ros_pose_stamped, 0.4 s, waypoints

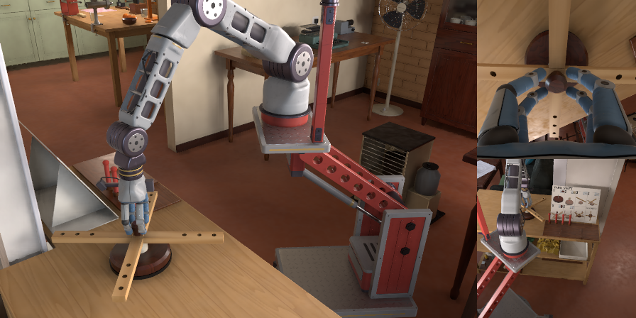R 678 417 857, 0 0 -100, 0 -100 0, 30, tips 18 -23 146, 18 23 147, -18 24 147, -18 -23 147. Base. Camera 471 1413 1548, -6 -89 -45, -100 6 1
pose: {position: {x: 0.6781, y: 0.4168, z: 0.8568}, orientation: {x: -1.000, y: -0.001, z: 0.001, w: 0.000}}
gripper: {position: 0.0300}
thumb: {thumb_x: 0.0184, thumb_y: -0.0232, thumb_z: 0.1465}
index: {index_x: 0.0184, index_y: 0.0228, index_z: 0.1469}
middle: {middle_x: -0.0184, middle_y: 0.0238, middle_z: 0.1465}
ring: {ring_x: -0.0184, ring_y: -0.0232, ring_z: 0.1468}
base: {forward: 0.0000, left: 0.0000, turn_left: 0.000}

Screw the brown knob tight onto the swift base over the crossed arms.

pose: {position: {x: 0.6781, y: 0.4167, z: 0.8568}, orientation: {x: -0.902, y: -0.432, z: 0.001, w: 0.000}}
gripper: {position: 0.0286}
thumb: {thumb_x: 0.0182, thumb_y: -0.0238, thumb_z: 0.1464}
index: {index_x: 0.0184, index_y: 0.0227, index_z: 0.1469}
middle: {middle_x: -0.0184, middle_y: 0.0224, middle_z: 0.1465}
ring: {ring_x: -0.0184, ring_y: -0.0235, ring_z: 0.1468}
base: {forward: -0.0001, left: 0.0000, turn_left: 0.000}
